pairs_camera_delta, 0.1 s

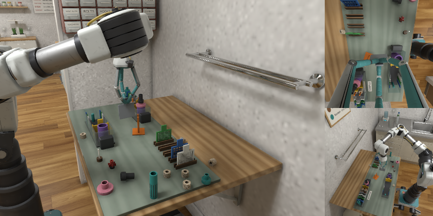R -150 -30 1014, 0 93 37, -100 -2 6, 2, tips 0 -6 199, 5 2 199, -10 6 200. Base. Camera 1332, 0 -93 -38

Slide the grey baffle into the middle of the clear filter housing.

position x=-64 y=-19 z=+30 rotation rx=+0.2 ry=-0.2 rz=+0.4 grip=-2 thumb thumb_x=+0 thumb_y=+8 thumb_z=-3 index index_x=-11 index_y=-5 index_z=-4 middle middle_x=+14 middle_y=-8 middle_z=-6 | base forward=+0 left=+0 turn_left=+0.0
